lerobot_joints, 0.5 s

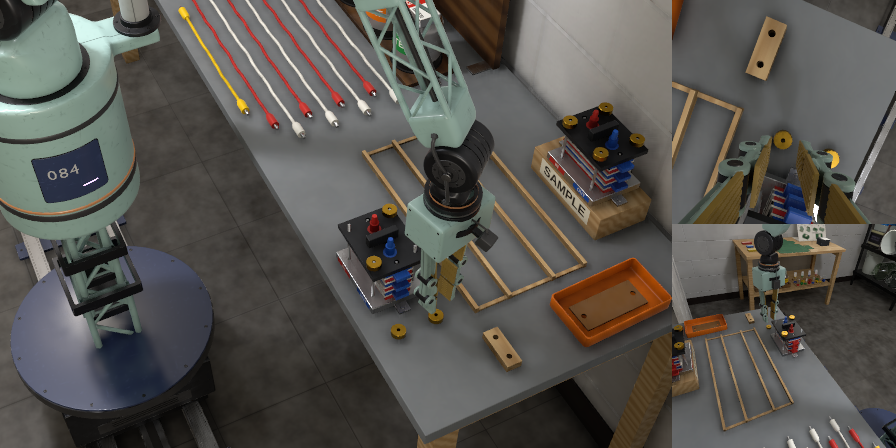R joints -38 54 100 0 27 25, 655 486 81, -2 -2 -100, 23 -97 1, 33. Torso joints 233. Base. Camera 1487 -120 1428, -59 29 -75, 45 89 -1
{"j1.pos": -37.9, "j2.pos": 54.4, "j3.pos": 99.9, "j4.pos": -0.3, "j5.pos": 27.1, "j6.pos": 24.9, "grip.pos": 19, "t1.pos": 232.9, "forward.pos": 0.0, "left.pos": 0.0, "turn_left.pos": 0.0}

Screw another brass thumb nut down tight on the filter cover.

{"j1.pos": -37.9, "j2.pos": 56.2, "j3.pos": 100.4, "j4.pos": -0.3, "j5.pos": 23.4, "j6.pos": 18.5, "grip.pos": 19, "t1.pos": 233.1, "forward.pos": -0.1, "left.pos": -0.1, "turn_left.pos": 0.0}
